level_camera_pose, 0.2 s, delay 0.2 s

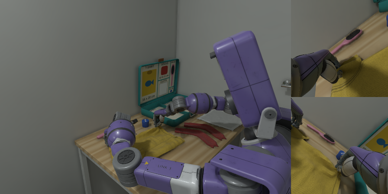R 63 533 1002, -13 98 13, -69 -18 70, 0, tips 17 52 120, 23 57 126, 4 53 124, -12 49 122. L -184 567 864, -3 100 3, 67 4 -74, 0, tips 17 -47 118, 20 -61 123, 5 -62 122, -13 -66 122. Base. Camera 581, -1 33 94, 100 2 0
R516633501487598513431482570000t500500500i500500500m500500500r500500500 L454642466497600503567504426000t500500500i500500500m500500500r500500500 B500500500

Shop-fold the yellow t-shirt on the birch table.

Rt502522487i496477489m501490495 L455642466t502481491i499517495m500508499r500508500
